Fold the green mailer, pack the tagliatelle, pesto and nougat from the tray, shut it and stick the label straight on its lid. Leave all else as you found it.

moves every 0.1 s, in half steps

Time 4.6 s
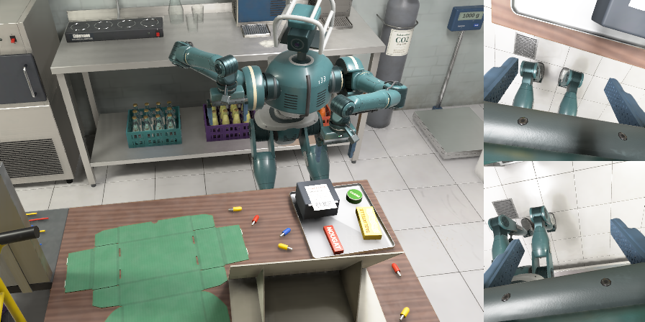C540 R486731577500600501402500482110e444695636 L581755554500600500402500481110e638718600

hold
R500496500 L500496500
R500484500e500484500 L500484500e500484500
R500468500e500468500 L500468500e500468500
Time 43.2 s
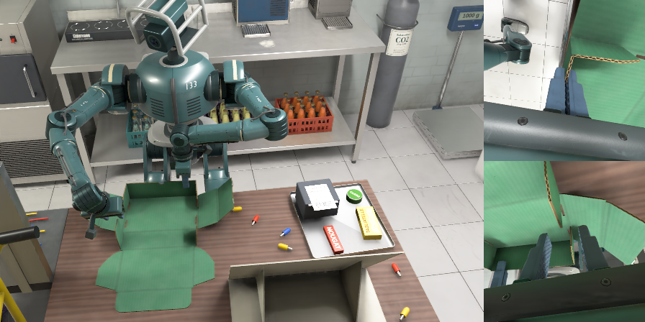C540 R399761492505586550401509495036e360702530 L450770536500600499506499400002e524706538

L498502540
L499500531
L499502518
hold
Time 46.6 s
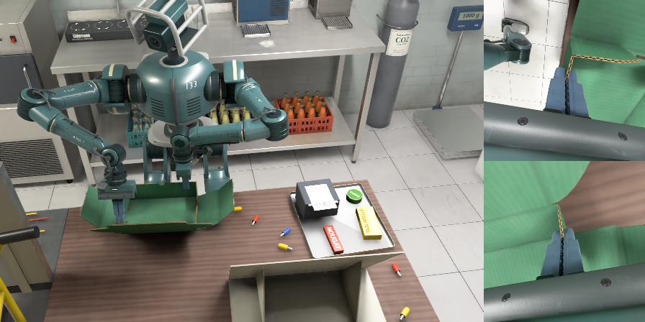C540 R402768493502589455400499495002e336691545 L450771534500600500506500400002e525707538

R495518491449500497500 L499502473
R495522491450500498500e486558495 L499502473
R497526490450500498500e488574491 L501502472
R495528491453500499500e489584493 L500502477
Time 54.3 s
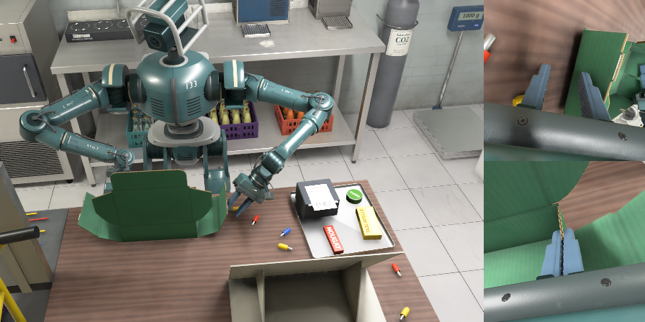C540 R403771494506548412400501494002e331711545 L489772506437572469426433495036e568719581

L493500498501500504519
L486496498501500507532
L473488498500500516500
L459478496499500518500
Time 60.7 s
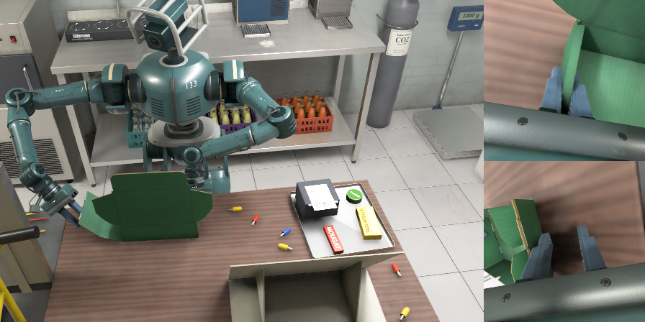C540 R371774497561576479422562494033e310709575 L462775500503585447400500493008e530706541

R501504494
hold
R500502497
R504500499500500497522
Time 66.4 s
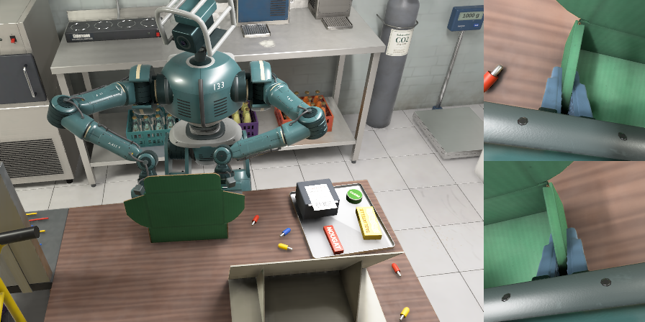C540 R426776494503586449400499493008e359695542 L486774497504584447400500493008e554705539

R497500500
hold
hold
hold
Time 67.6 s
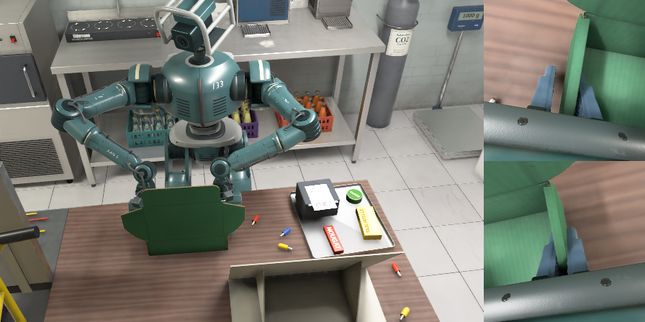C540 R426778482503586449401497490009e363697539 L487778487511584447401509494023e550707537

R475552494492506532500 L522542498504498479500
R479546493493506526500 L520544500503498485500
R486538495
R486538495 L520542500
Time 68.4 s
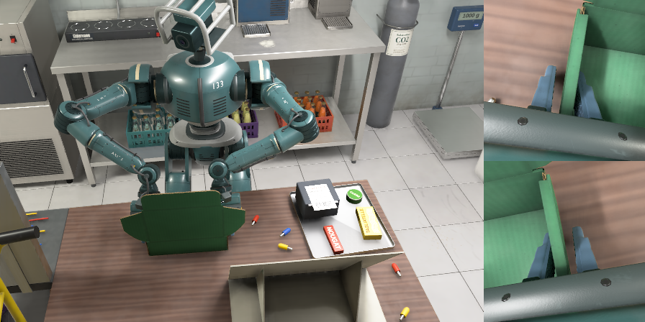C540 R425781482496585447401490491022e366698537 L487779487512584447401510494022e548708536

R499538496499506483500 L508540497501496517500
R501538494497504487480 L506538495497498512479
R498536494495502494500 L508536494495500507500
R495536494
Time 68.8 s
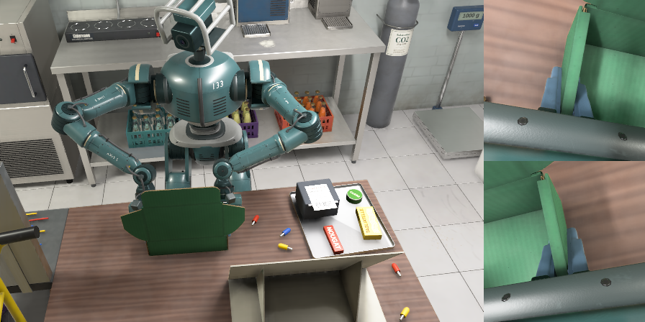C540 R426781482505586449400500492009e363700538 L486780487504586449400500493008e551710538

L512536496
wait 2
R487522493496502508512 L522522498498498491512
R480512490498500517513 L530512499500498484513
R480516490494500522500 L530516499498498478500
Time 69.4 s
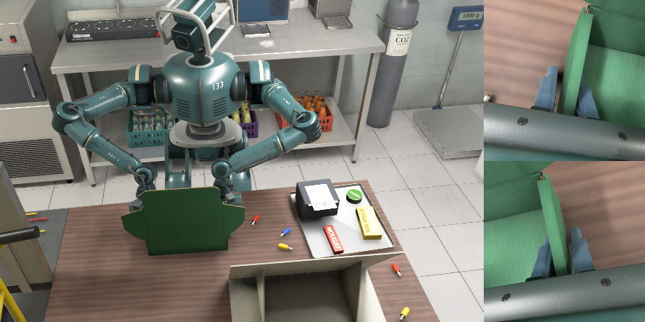C540 R425781482500586449400495491022e364699538 L487779487509586450400505492022e550708537

R484524490492500522500 L522524498494500477500
R484532492494500518500 L523530497497500480500
R481536492495502514500 L524536499498498484500
R481538492
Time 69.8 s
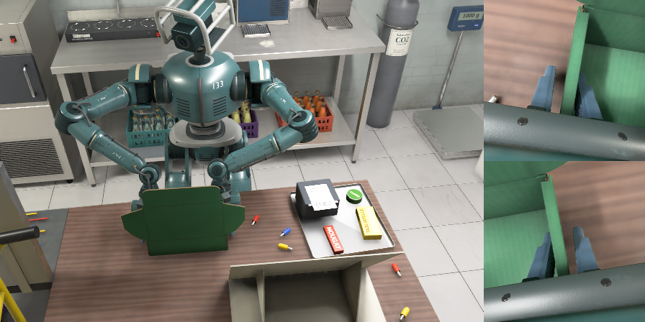C540 R425780482494585447402486489023e367699536 L487779487514585449401513494023e547708536

hold
hold
hold
hold
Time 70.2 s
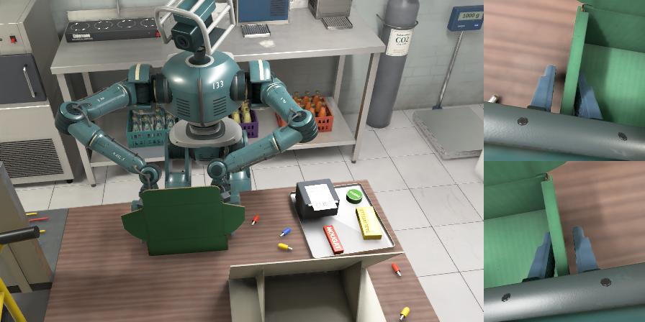C540 R425780481494584447402486489023e367699536 L487779487514584448401513494023e547708536

hold
hold
hold
hold
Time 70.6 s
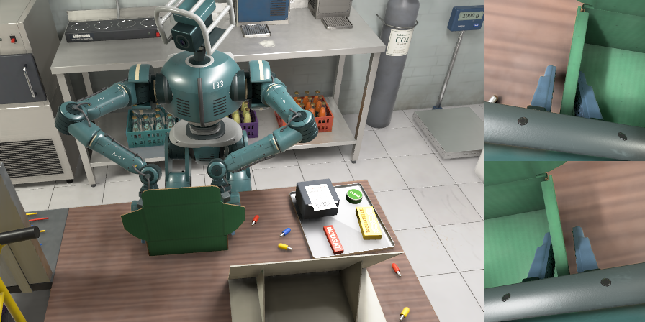C540 R425780481494584447402486489023e367699536 L487779487514584448401513494023e547708536

R482536494498504507500e498524497 L524536499498496491500
R488538494499504496500e481538505 L519538498498494501500
R495538494499504483492 L510538497498494514491
R498538494499504483500 L508538497498496517500
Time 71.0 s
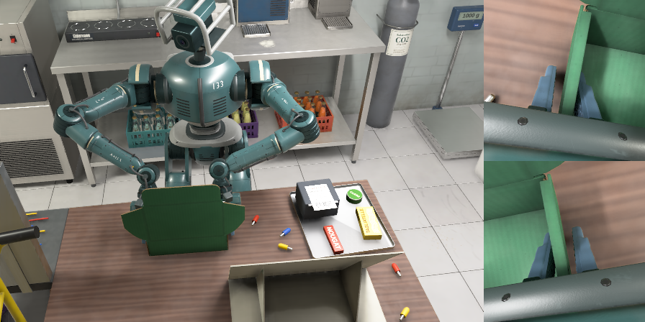C540 R426781482500585448401493490018e363702538 L487780488510585449401506491020e549709537

R498536494497502487483 L506536495497500512480
R492538493497502492500 L515536496495500504500
R484538492 L523536497
hold
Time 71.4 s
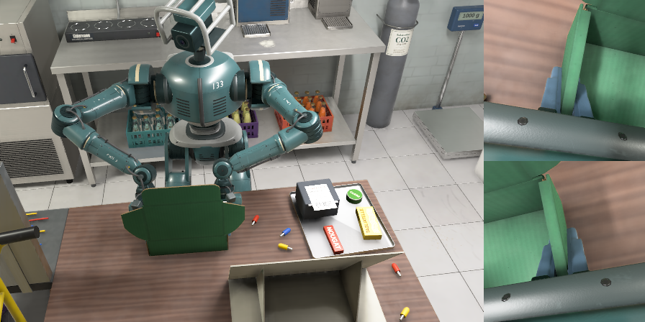C540 R426781482505586449400500491009e361703539 L486780487504586449400500492008e551709538

hold
hold
R492522493497502500510 L513520495496498498510
R499504493497502500523 L503502495496498498523
R502480493 L499478493
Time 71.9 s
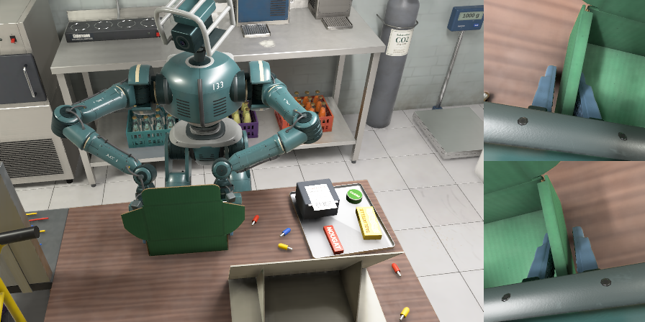C540 R426780482504586449400500492027e361703539 L486779488506586449400501491026e551709537

R503458495e492478509 L497458492
R502464499e495478507 L499464498
hold
hold
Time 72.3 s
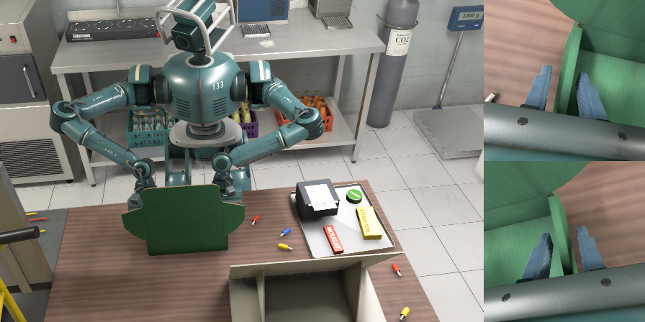C540 R427774481504585448400500492032e361700540 L486773487505585447400500491031e552706538

L499502498
hold
hold
R501502502
R501502504 L500502503
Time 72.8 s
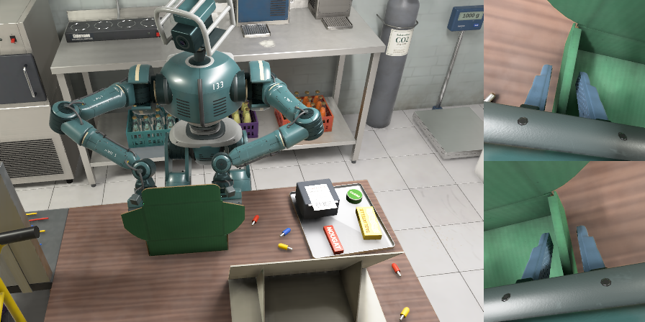C540 R427775481504585447400500492032e361700540 L486773487505585447400500491031e552706538

hold
hold
hold
R500474500 L500474500
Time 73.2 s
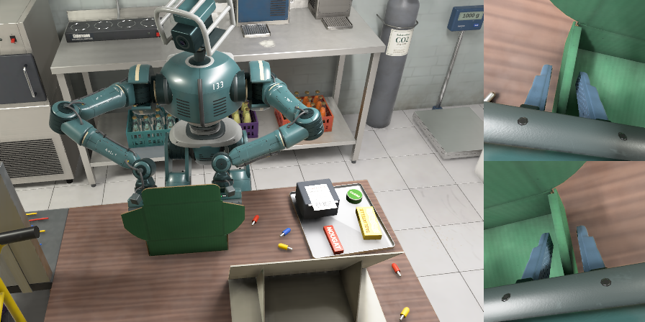C540 R427775482504585447400500492032e360700540 L486773487505585447400500491031e552706538

R500442500500498500500 L500444500
R496410501500490500500 L507414502500494503500
R488400501500482500500e473454537 L517408509498486504540
R480402503500466500500 L536424517499472508540
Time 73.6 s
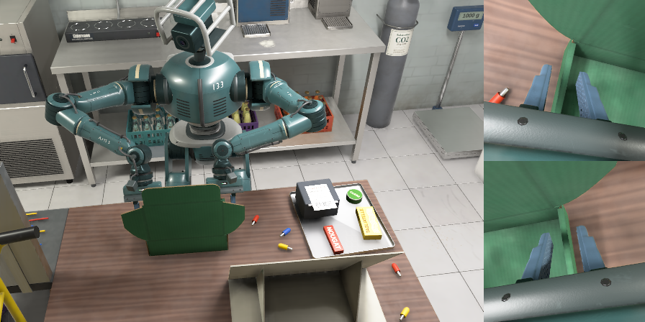C540 R426758481508585448401500485032e357693545 L487758488506585447401499487037e554698540

R474418505500454500500 L554452526499458511540e531474524
R471434505500446500500 L565478528497450512535e538486526
R471446505500446500500 L565492528495450514500e541496526
R471452502500444500500 L568500525497450515500
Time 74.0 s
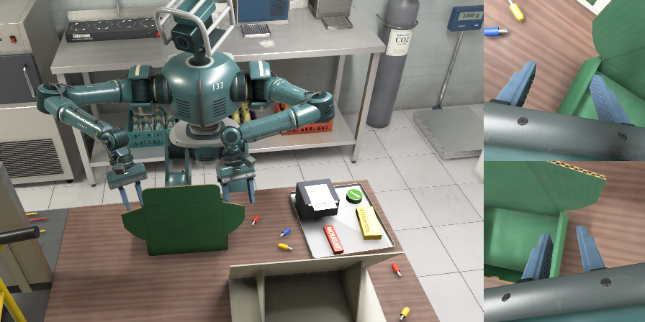C540 R420743483526585454412500452032e347692555 L500751494515584449411489456073e562695546

R471454502500444500500 L571502523498450514500
R474458500501444502500 L575504518498450514500
R476460496500446503500 L577504514497450512500
R480464490498446501500 L577504508497450512500
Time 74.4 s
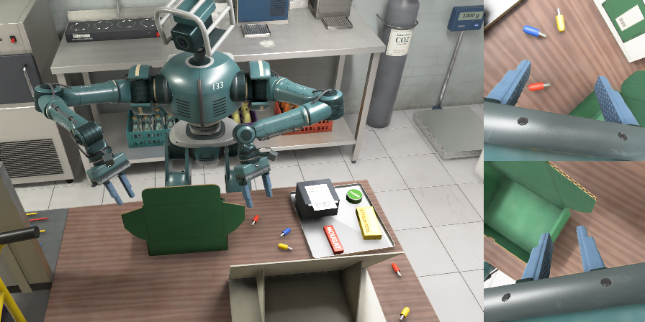C540 R414734482541585468438501422032e344694558 L515751498524586454434479428081e571697552

R482468484500444500500 L575506505497450512500
R487476474500444500500e532496463 L574506503497448515500
R493482465500446503500e546494449 L572506502497448515500
R498490456500446503500e563496435 L571506500497450512500
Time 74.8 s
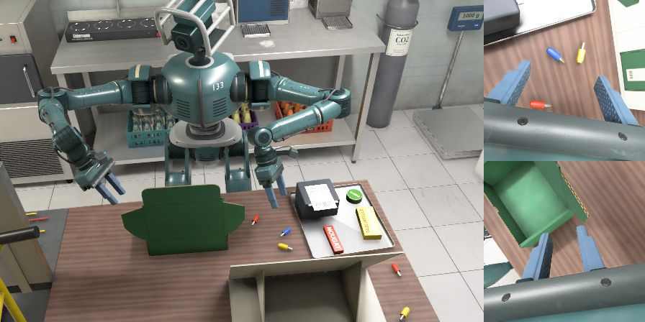C540 R411728477550586487472501404032e350694551 L531752499530588462468472410081e578700559

R502498448500446500500e580498427 L568506500497450512500
R505502451500454500500e583502435 L567506501498450514500
R505502461498466501500 L565504502497450515500
R501500479498482501500 L562504502495452514500
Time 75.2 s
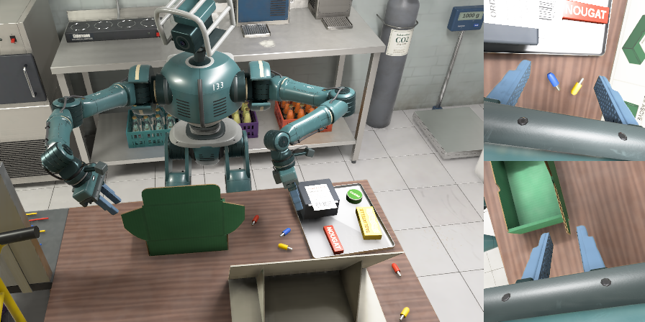C540 R412728468552586505506503400032e366694538 L545753499533590472505469405081e582702564

L561504500495450514500
L561504500497450512500
L562504502497450512500
L564504501497450512500
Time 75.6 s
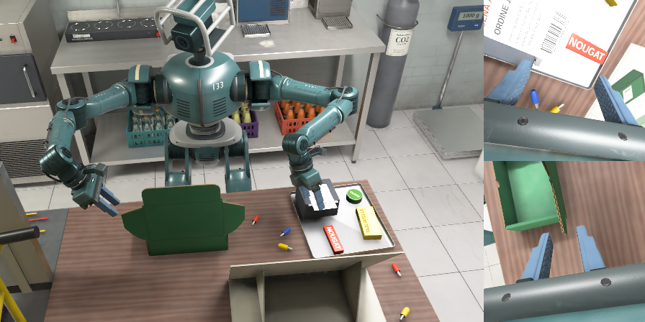C540 R412728467551586506508502400032e368694536 L556754499533593481537469413081e586704569

L564504501497450515500e512498521
L564504501497450515500e512498521
L564504501495452514500
L565506502497452512500
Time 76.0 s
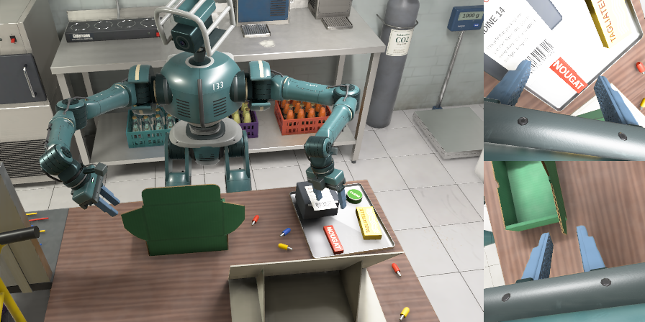C540 R412728467551586506508502400032e368694536 L570755499528596490569473433081e588704572

L567506501497450512500
L571504500497450512500
L574504500497450515500
L577506501495450514500
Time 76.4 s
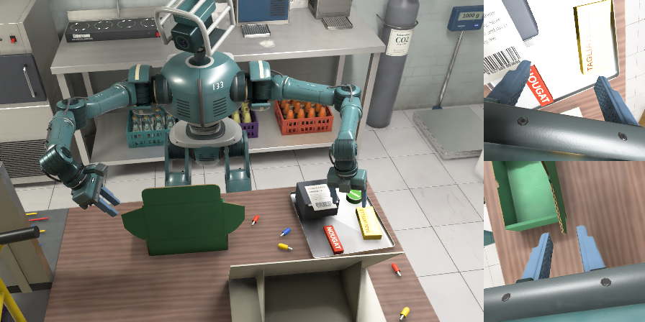C540 R412728467551586506508502400032e368694536 L586756500519598497592481467081e589706575

L577506501497452512500
L568504500497458510500
L554504501497468510500
L531502501498482504500
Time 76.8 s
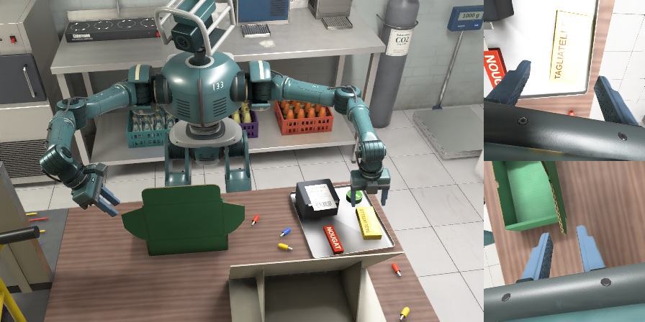C540 R412728467551586506508502400032e368694536 L599757500512599500599488495081e589707574

hold
hold
hold
hold
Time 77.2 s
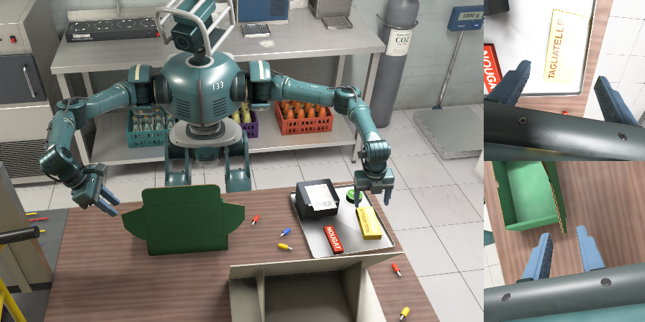C540 R412728467551586506508502400032e368694536 L602757500511599500599489500081e589707574

hold
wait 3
L498526501500498500497
L498556504500498500497
R502500499 L501586504501498502500
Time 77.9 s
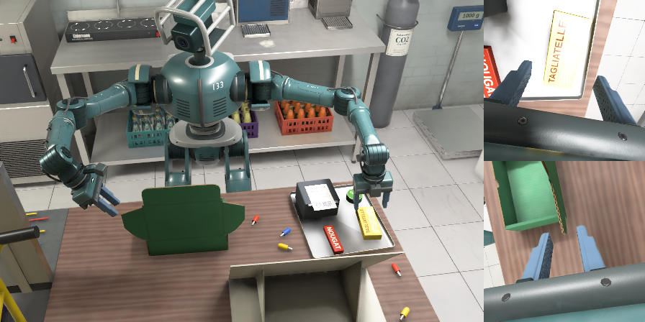C540 R412728467551586506508502400032e368694536 L602761500511599500599489501078e589709575

L502594503498498501497
L504578502
L504550502500500500497
L503524500
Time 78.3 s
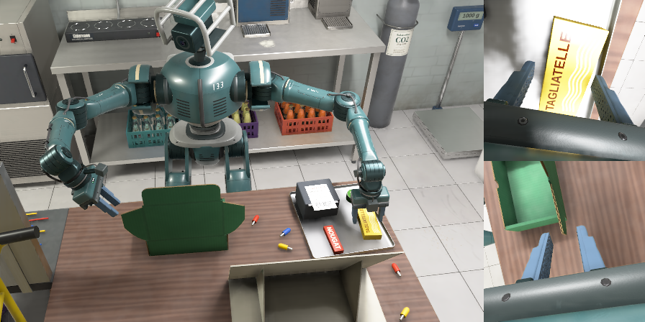C540 R412728467551586506508502400032e368694536 L603778501510599500599490502072e589714575

L500508500500500500497
hold
L500500500500500500497
hold
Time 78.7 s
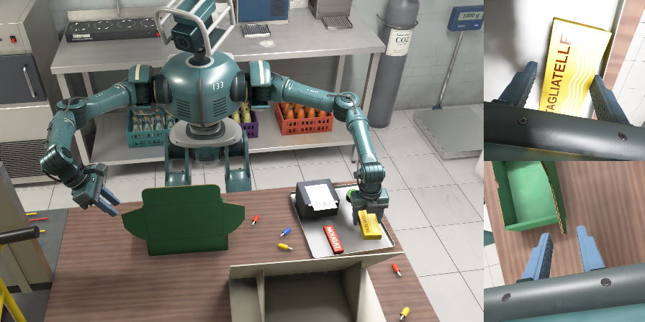C540 R412728467551586506508502400032e368694536 L603779501510599500599490502066e589714575

L500500500500500500497
hold
L500500500500500500497
hold
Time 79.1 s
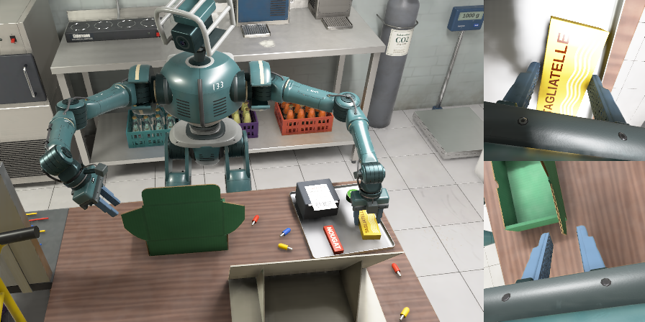C540 R412728467551586506508502400032e368694536 L603779501510599500599490502060e589714575

L499500498500500500497
hold
L500500500500500500497
hold
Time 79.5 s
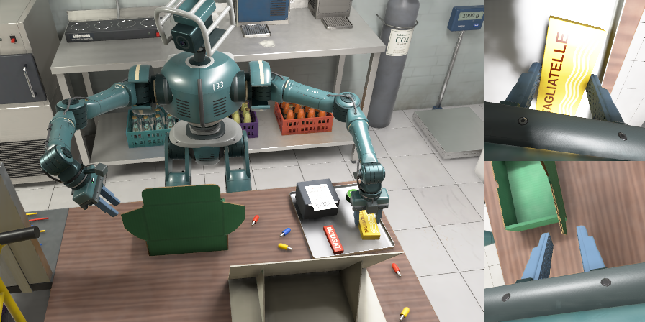C540 R412728467551586506508502400032e368694536 L603779501510599500599490502056e589714574

hold
L500500500
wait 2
L500472500
Re500502500 L500440500e502474503
L500408500
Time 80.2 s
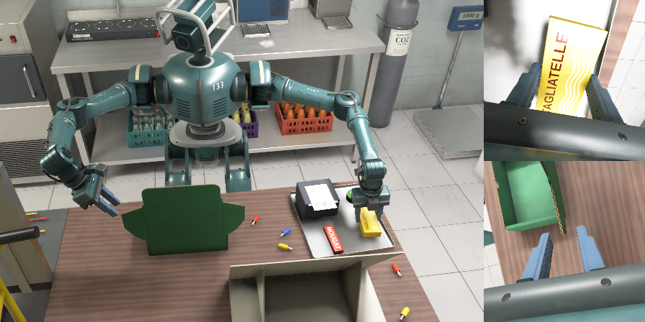C540 R412728467551586506508502400032e368694536 L603774501510599500599490502056e590712575

L497394500
L480394500500506500500
L456406499500512500500
L423442499500520500500
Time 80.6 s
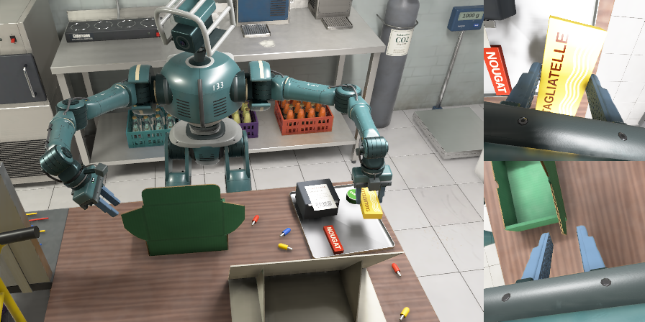C540 R412728467551586506508502400032e368695536 L599753501510599499599490498056e590706576

L399478498503528500500
L388498499503530500500
L385502499501532502500
L383502500501532502500e487490477
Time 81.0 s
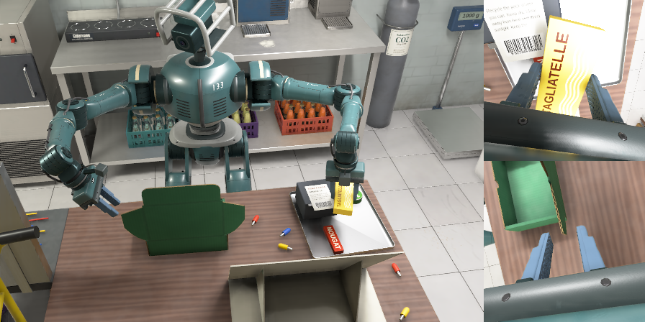C540 R412728467551586506508502400032e368695536 L579750500510599499597490480056e588705574

L382502499501532502500
L384500497501532502500
L385502499502532503500
L385502499501532502500
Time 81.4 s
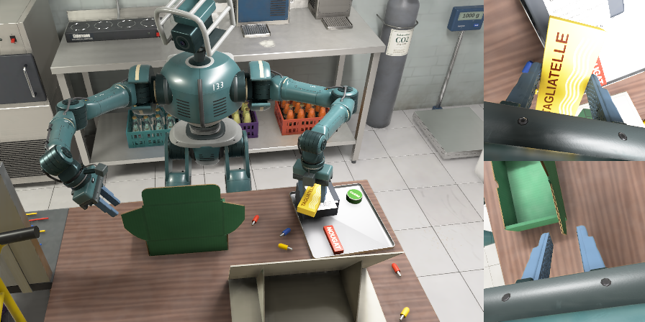C540 R412728467551586506508502400032e368695536 L552750500509600497589491455056e584703566

L385500499500532503500
L385500499500532503500
L385500499501530502500e451486447
L385502496501530502500
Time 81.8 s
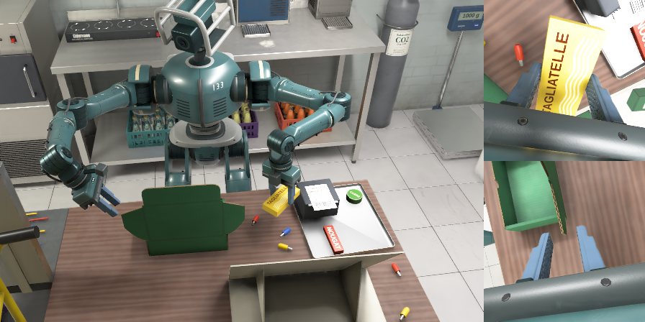C540 R412728467551586506508502400032e368695536 L528751500507600495576492436056e576702556

L385502496501532502500
L384504492501532502500
L385506489501530502500
L385508483501530502500
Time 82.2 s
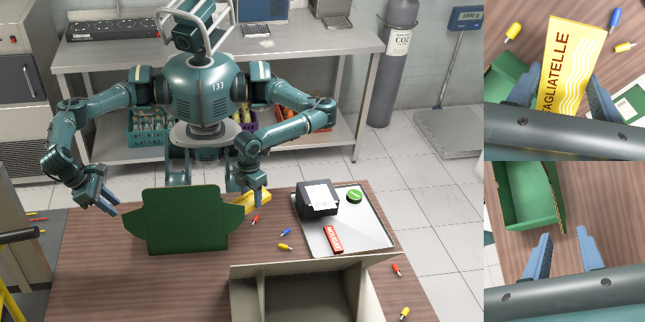C540 R412728467551586506508502400032e368695536 L506751498506600495562493422056e561701544

L387508479500532503500
L389510478500532503500
L389510478500532500500
L387510476500532500500
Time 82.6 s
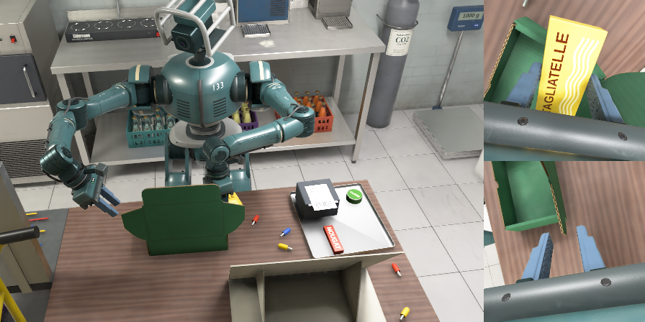C540 R412728467551586506508502400032e368695536 L480754493504600495540494408056e542702535

L386510478500532503500
L386510478500532503500
L392510478500530503500
L406508480500526500500
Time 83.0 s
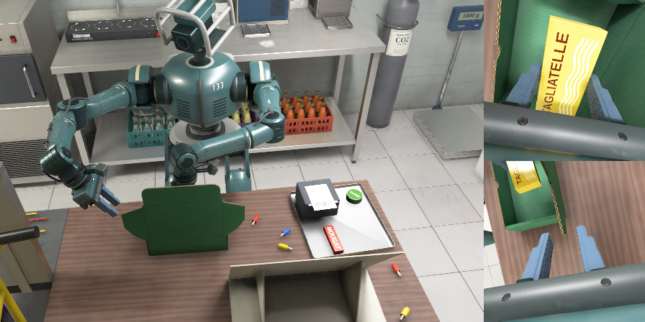C540 R412728467551586506508502400032e368695536 L456756489501600495518495402056e519704531

L428506486500520500500
L460502491498512501500
hold
hold
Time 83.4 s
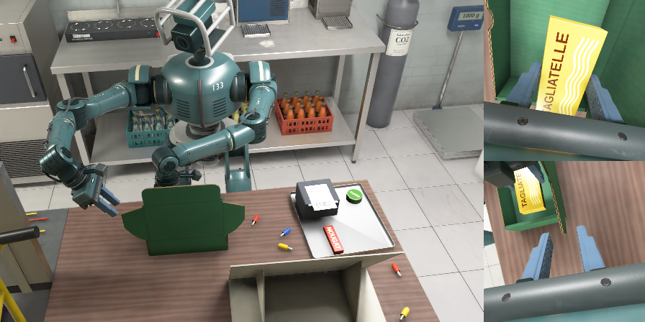C540 R412728467551586506508502400032e368695536 L446757487501600495508495400056e507705532

hold
hold
hold
hold
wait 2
